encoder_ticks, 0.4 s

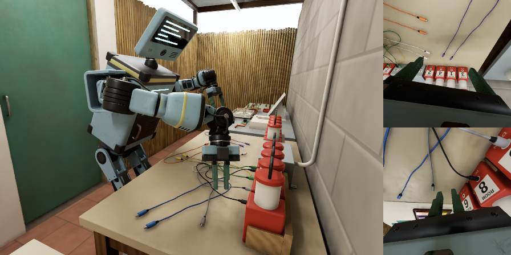R joints 119 45 -107 84 70 -83 106, 606 -384 92, 19 -38 -91, 89 45 -1, 21. L joints 128 85 -84 139 89 -83 40, 394 330 236, 41 -10 -91, 25 97 1, 110. Torso joints 426. Base. Camera 727 -930 413, -37 90 -25, 92 39 3
3399,2560,834,3006,2844,1105,3250,21,3502,3014,1088,3625,3059,1108,2505,110,426,0,0,2048

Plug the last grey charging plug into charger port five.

3361,2583,838,2953,2859,1059,3404,21,3501,3014,1088,3625,3058,1108,2506,110,426,0,0,2048
